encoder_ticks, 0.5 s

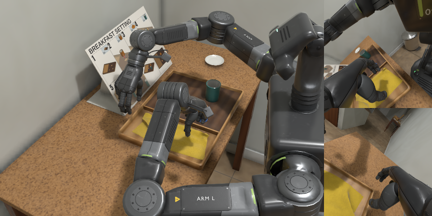R joints 105 46 -92 88 117 -63 -38, 536 -153 954, 0 1 -100, 26 97 1, 59, tips 15 10 125, 23 84 125, 6 84 125, -10 40 66, -22 39 59. L joints 89 15 -71 110 101 -72 -19, 310 -92 954, 0 -1 -100, 39 92 -1, 60, tips 15 -9 125, 24 -84 125, 6 -84 125, -10 -40 66, -21 -39 59. Torso joints 218. Base. Camera 227 711 1732, 17 -73 -66, -97 -23 0
3241,2569,999,3044,3385,1328,1621,59,15,10,125,23,84,125,6,84,125,-10,40,66,-22,39,59,3058,2220,1236,3304,3191,1224,1828,60,15,-9,125,24,-84,125,6,-84,125,-10,-40,66,-21,-39,59,218,0,0,2048

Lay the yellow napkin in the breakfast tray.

3261,2481,1018,2997,3373,1322,1676,59,15,9,125,23,84,125,6,84,125,-10,40,66,-21,39,59,3069,2302,1291,3324,3262,1169,1785,61,15,-9,125,24,-84,125,6,-84,125,-10,-41,65,-21,-39,59,218,0,0,2048
